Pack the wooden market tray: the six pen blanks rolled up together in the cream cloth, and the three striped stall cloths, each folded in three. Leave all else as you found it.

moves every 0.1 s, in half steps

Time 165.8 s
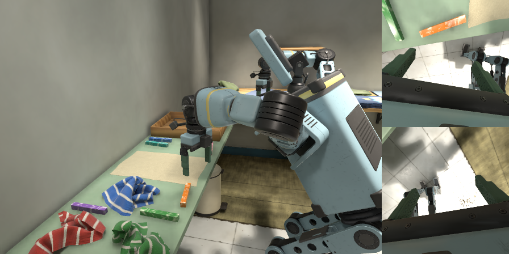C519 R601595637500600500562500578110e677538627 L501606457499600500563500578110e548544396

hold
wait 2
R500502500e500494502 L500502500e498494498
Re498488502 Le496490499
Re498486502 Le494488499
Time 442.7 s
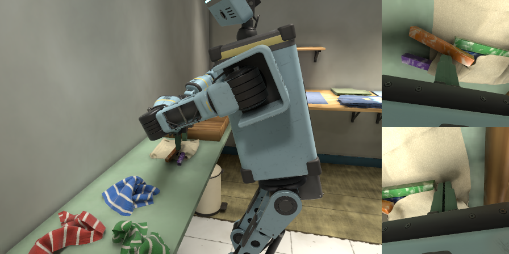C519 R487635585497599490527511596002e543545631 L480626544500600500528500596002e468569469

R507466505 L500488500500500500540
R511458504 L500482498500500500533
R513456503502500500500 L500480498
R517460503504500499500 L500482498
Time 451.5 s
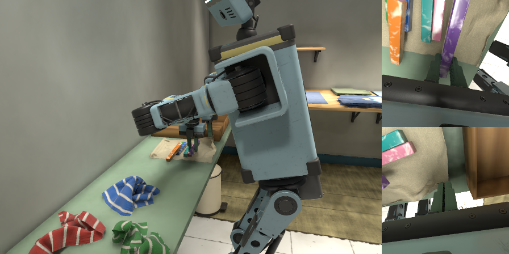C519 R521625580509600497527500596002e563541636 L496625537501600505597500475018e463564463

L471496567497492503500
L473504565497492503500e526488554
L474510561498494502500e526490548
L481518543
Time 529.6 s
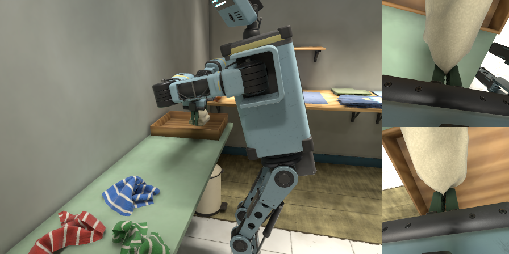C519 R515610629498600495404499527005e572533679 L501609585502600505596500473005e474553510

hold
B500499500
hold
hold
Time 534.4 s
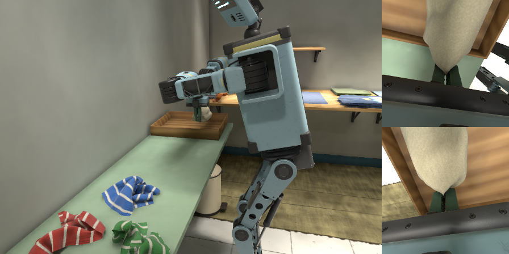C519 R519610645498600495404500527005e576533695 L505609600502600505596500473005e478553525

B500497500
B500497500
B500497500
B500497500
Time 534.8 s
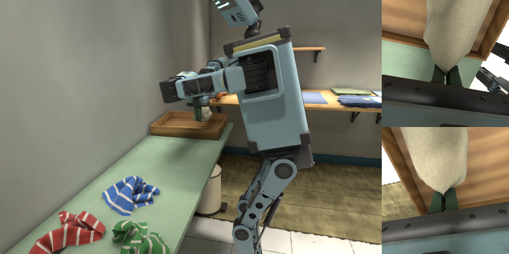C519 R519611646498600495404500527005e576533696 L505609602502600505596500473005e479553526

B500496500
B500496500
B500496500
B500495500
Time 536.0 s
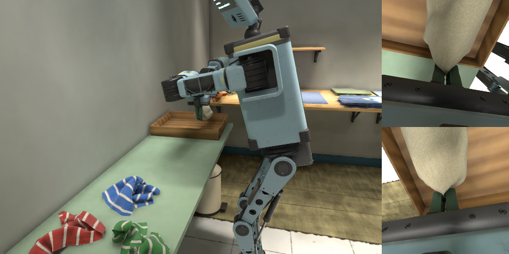C519 R521611652498600495404500527005e578533702 L507610608502600505596499473005e480553532

B500494500
B500495500
B500495500
B500495500
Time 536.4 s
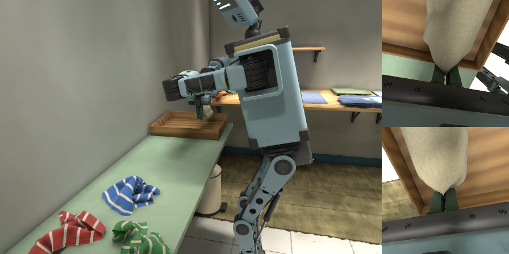C519 R521611654498600495404500527005e579533705 L508609610502600505596499473005e481553535

B500495500
B500496500
B500496500
B500496500
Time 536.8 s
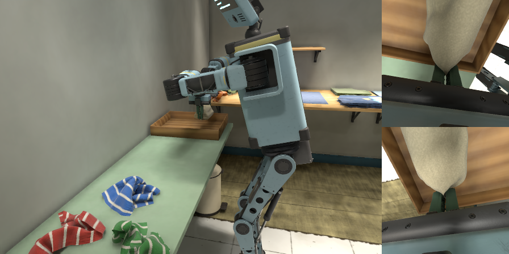C519 R522611656498600495404500527005e579533706 L508609612502600505596499473005e481553537

B500496501
B500496501
B500497500
B500497499
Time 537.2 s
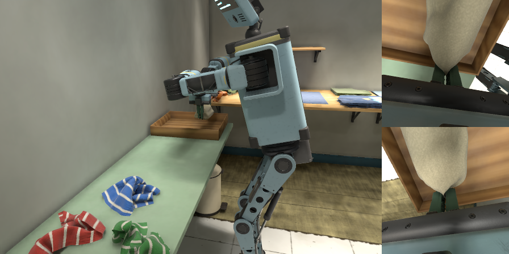C519 R522611658498600495404500527005e579533708 L509609614502600505596500473005e482553538

hold
B500498500
hold
B500498500
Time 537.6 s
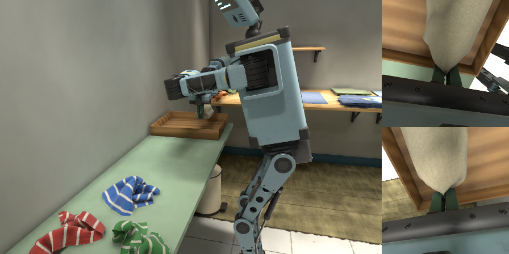C519 R523611659498600495404500527005e580533709 L509609614502600505596500473005e482553539

hold
hold
hold
B500499500
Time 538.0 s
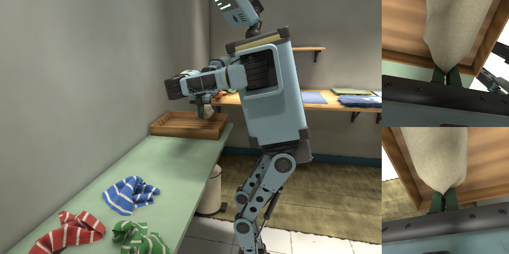C519 R523611659498600495404500527005e580533709 L509609615502600505596500473005e482553539

B500498500
B500496501
B500495501
B500496500
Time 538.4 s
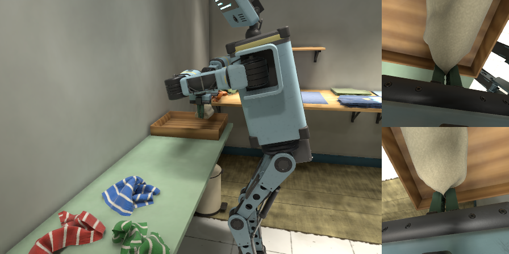C519 R523611660498600495404500527005e580533711 L509609616502600505596500473005e483553541

B500496499
B500496500
hold
hold
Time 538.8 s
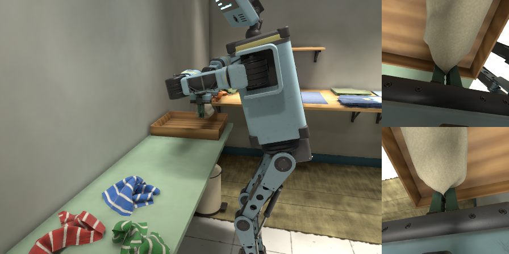C519 R523611662498600495404500527005e581533712 L510609618502600505596500473005e483553542

hold
hold
hold
hold
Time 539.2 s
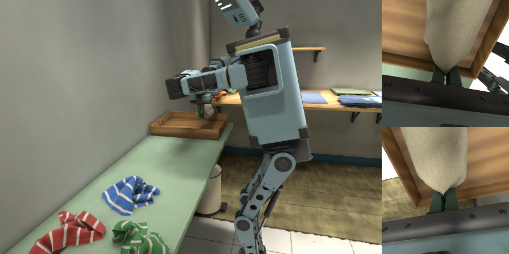C519 R523611662498600495404500527005e581533712 L510609617502600505596500473005e483553542

hold
hold
hold
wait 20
R508502498 L508502498
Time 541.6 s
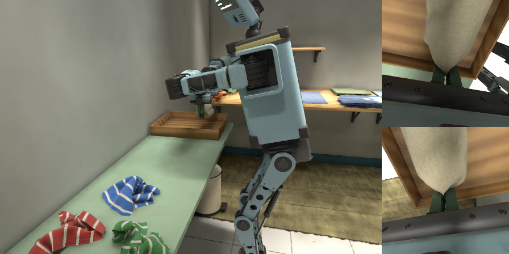C519 R523611662498600495404500527005e581533712 L510609617502600505596500473005e483553542

R517508494 L517508494
R525512493 L525512493
R531514491 L529514492
R533516491 L533516491
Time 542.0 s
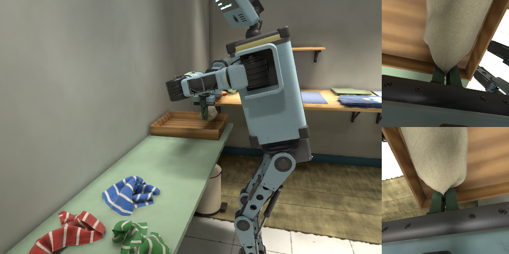C519 R529614660498600495404500527005e584535712 L516613616502600505596500473005e484555542

R533518491 L531518491
R527522492 L527522492
R521526493 L521526493
R515530495 L515530495
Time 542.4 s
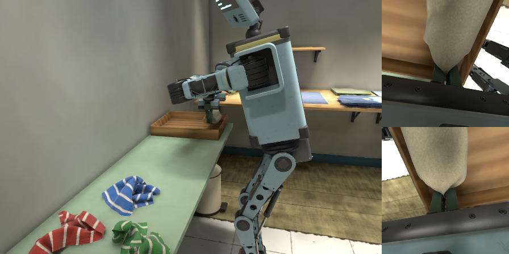C519 R535619658498600495404500527005e586537713 L521618614502600505596500473005e485559543

R511532496 L511534496
R507534496 L507536496
R504536499 L504536499
R502538500 L502536500
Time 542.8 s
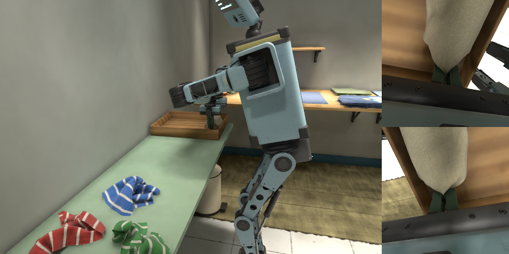C519 R536627658498600495404500527005e585540712 L523626614502600505596499473005e487563543

R500536500 L500534500
R500526500e485504497 L500528500
R500518500 L500518500
L500508498
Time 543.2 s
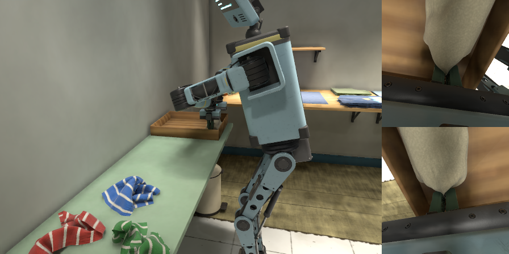C519 R536633658498600495404500527005e582541712 L522632614502600505596500473005e488566543

hold
hold
R500500500
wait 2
R500502500500500500536 L500502500500500500535
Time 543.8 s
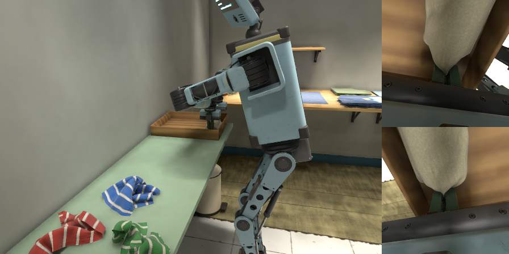C519 R536633658498600495404500527006e582541712 L522632614502600505596500473005e488566542

R500502502 L500502498
hold
R500502502 L500502498
R500502502 L500502498
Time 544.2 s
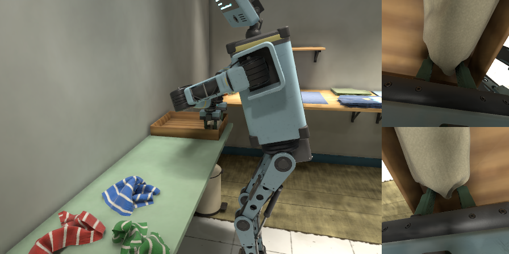C519 R537633658498600495404500527041e582541712 L522632613502600505596500473040e488567542

L500502498
R500500502
hold
hold
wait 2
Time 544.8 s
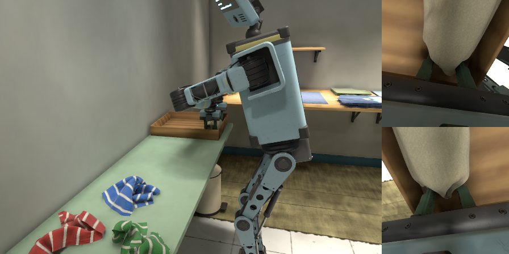C519 R537633658498600495404500527041e582542712 L522633613502600505596500473040e488567542

hold
R501486506 L499486494
R504470511 L496472489e486480491
R505454513 L493456487e483470489
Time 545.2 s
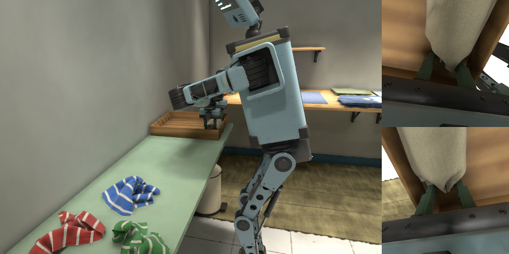C519 R537629660498600495404500527041e585540712 L522628611502600505596500473040e486565541

R503444514 L495446487
R499440513 L494440489
R498440511500502500500 L494442491
R497446513500508500500 L490444492500492500500
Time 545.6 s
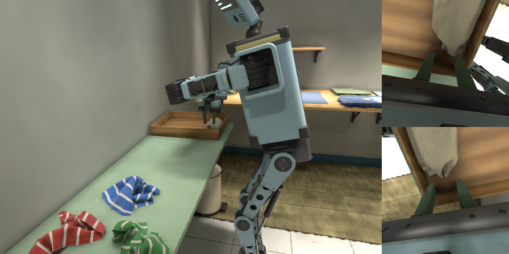C519 R537616663497600495404499528041e593537713 L520615609502600505597500474040e483558539

R494454518498518500500 L485452487502484500500
R490462522496526501500 L478458482504476499500
R487470523496530501500 L475464481504472499500
R490478519498526498500 L478474484502476500500
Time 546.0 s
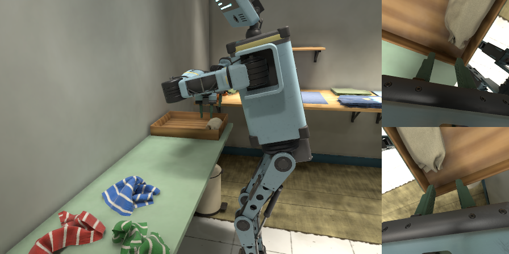C519 R535608667496600493412500547041e599536712 L516606605501600508600500492040e480554533

R493484514498518500500 L483484489502482500500
R496492509 L491492496
R498498502500502500500
R500500500
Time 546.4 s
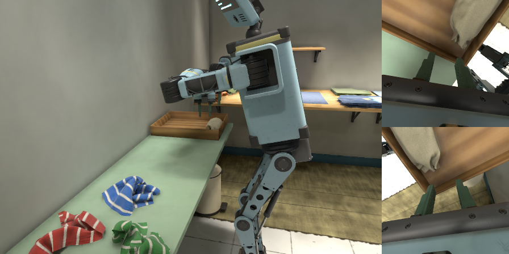C519 R534606669495600493414500552041e601535712 L514605604501600509600500498040e479554531

L500500500
L499498496500498502492
L489494478500492502500
L479490458500486500500
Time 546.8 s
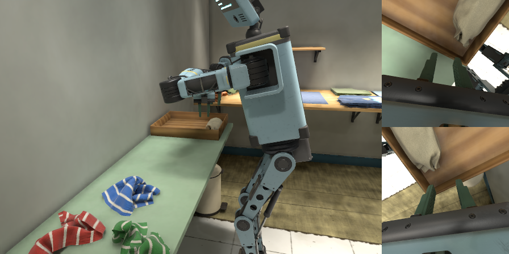C519 R534606669495600493414500552041e601535712 L512604601499600509600501502032e479553529

L466486436500478498500e483488430
L458482417500472500500e483484410
L455478412500470500500e489486400
L455478412500470500500e495486399
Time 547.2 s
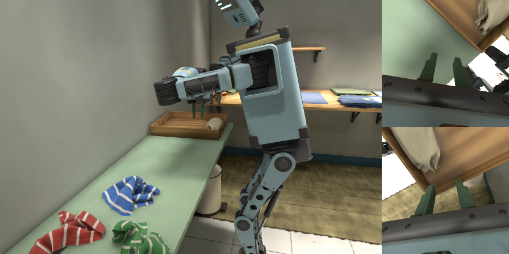C519 R534606669495600493414500552041e601536712 L503600583498600509597500523032e475551510

L455480412498470500500e503484397
L456482409498470498500e511486397
L456486409500474498500e519486396
L458494409500476500500e527490396
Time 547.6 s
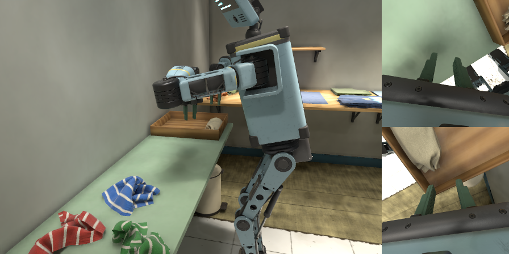C519 R534606669495600492414500552041e601536712 L493596563497600509590499543032e478548487

L460496408498478500500e536488398
L460500408498480500500
L460502408500480500500
L460502408500480500500
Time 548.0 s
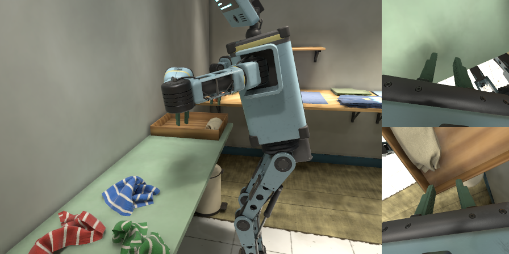C519 R534606669495600493414500552041e601535712 L484596543495600508582500557032e487545464

L460500406498480500500
L460500408498480500500
L460500408500480500500
L460500408500480500500
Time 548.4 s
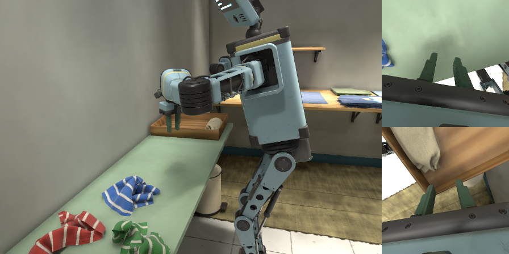C519 R534606669495600493414500552041e601535712 L475596522494600507573500569032e501543447

L458500409500480500500
L458500409500480500500
L460500406498480500500
L460500406498480500500
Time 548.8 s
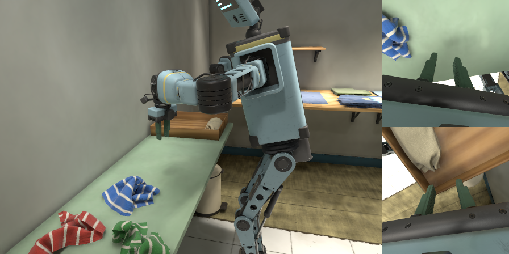C519 R534606669495600493414500552041e601535712 L466596501493600505561500579032e514539437

L460500406500480500500
L460500408500480500500
L458500409500480500500
L458502409498480500500
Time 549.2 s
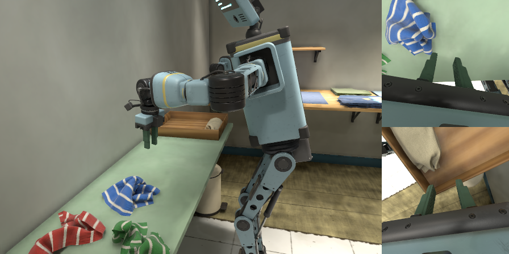C519 R534606669495600493414500552041e601535712 L457596480493600505548499588032e522537432

L460512408498482498500
L460522410497484497500
L461528412497486495500
L461530414497486495500
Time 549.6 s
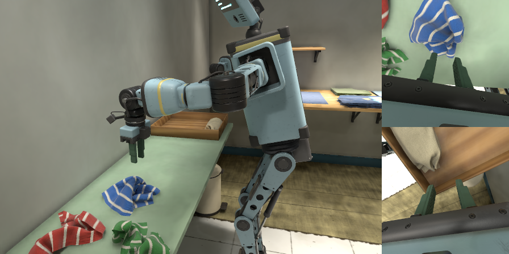C519 R534606669495600493414500552041e601535712 L449601460496600502537499593032e523537432

L459532413497486495500
L460530417497486495500e470508514
L470524435497490495500
L478514456498494498500
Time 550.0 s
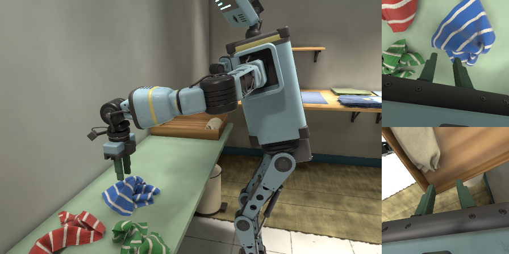C519 R534606669495600493414500552041e601536712 L441607444500600501529499596032e517539435

L489508478498496498500
hold
hold
hold
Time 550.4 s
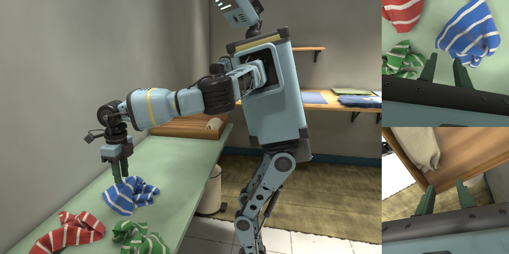C519 R534606669495600493414500552041e601536712 L440607442500600500528500596032e516540436

hold
hold
L503514495500500502496
L506530489
L511546483
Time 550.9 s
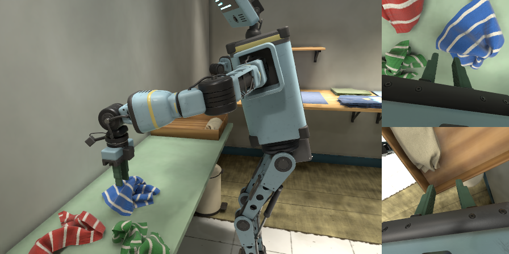C519 R534606669495600493414500552041e601536712 L441610441500600500528500596028e516540435

L510554481
L508560482500502500500
L507562486
L505562493
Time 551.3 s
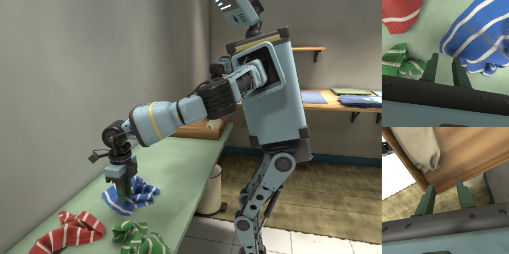C519 R534606669495600493414500552041e601536712 L443623437500600500529500596028e516543436

L503560497
L502550500
L500534500
L500516500
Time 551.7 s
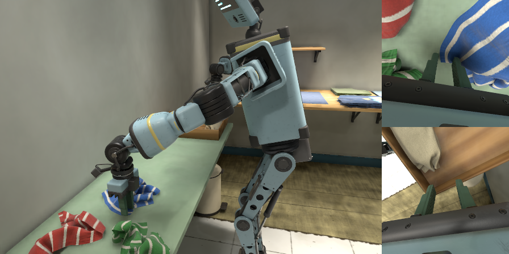C519 R534606669495600493414500552041e601536712 L443634437500600500529500596028e513547438

hold
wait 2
L500500500
L500502500
L500506500
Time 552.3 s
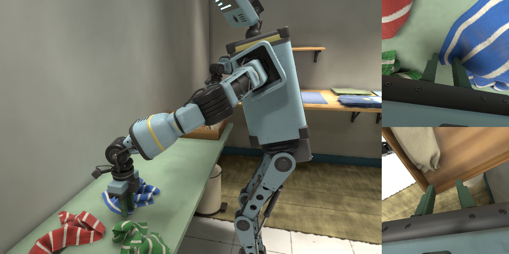C519 R534606669495600493414500552041e601536712 L443635437500600500529500596028e513547438

L500506500
L500504500
L500506500
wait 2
L500506500500500500472
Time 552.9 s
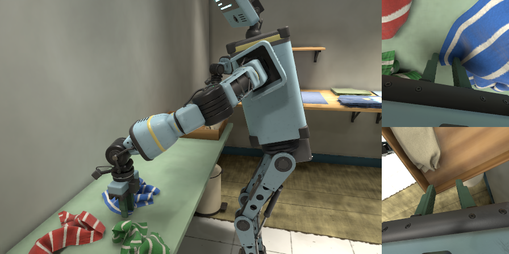C519 R534606669495600493414500552041e601536712 L443635437499600500528500596028e513548438

hold
L500504500
hold
hold
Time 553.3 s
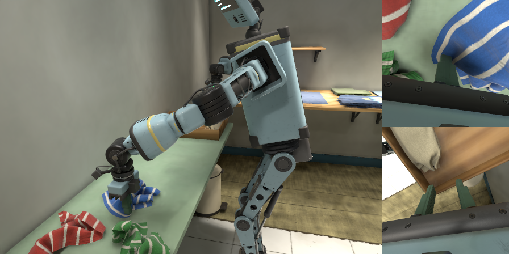C519 R534606669495600493414500552041e601536712 L443635437499600501528499596000e513548438

hold
hold
L500506498
hold
hold
L500504498
hold
hold
L502506498
hold
L500504498
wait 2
L499496496498500498500
L499490496
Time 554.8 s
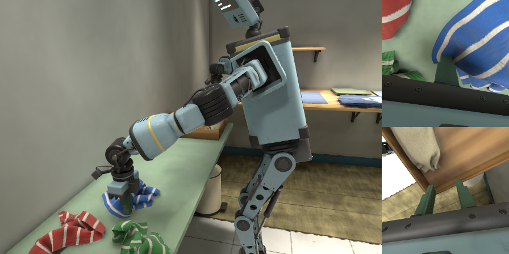C519 R534606669495600493414500552041e601536712 L443635437500600500528500596000e513548438

L498492498
L500496498
hold
hold
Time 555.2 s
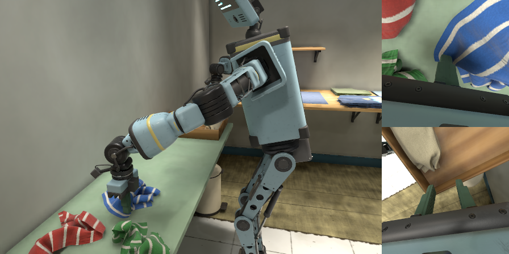C519 R534606669495600493414500552041e601536712 L443634437500600500528500596000e513547438

L500500500498500500528
L500502500
hold
hold
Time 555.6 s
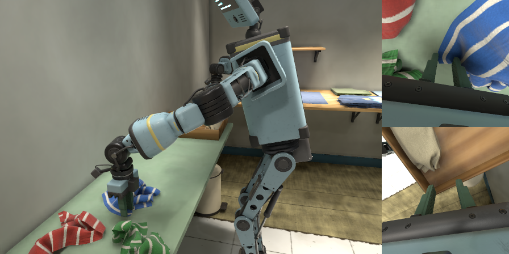C519 R534606669495600493414500552041e601536712 L443634437500600499528501596028e513547438

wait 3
L500502498
hold
L500500500
hold
L500500500
